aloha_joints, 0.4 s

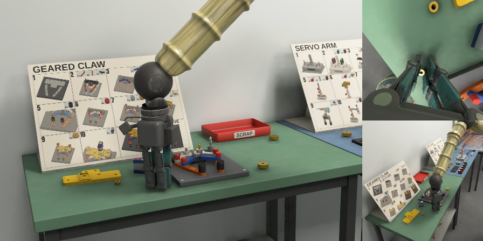R joints 116 1 37 84 -47 -48 38, 797 72 780, 0 1 -100, 26 -97 -1, 13. Torso joints 568. Base. Camera 55 869 1188, 62 -74 -24, -77 -63 -4
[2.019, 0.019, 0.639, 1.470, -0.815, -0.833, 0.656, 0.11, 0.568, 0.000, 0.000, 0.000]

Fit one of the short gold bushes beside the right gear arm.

[2.071, 0.086, 0.671, 1.508, -0.831, -0.886, 0.506, 0.00, 0.567, 0.000, 0.000, 0.000]
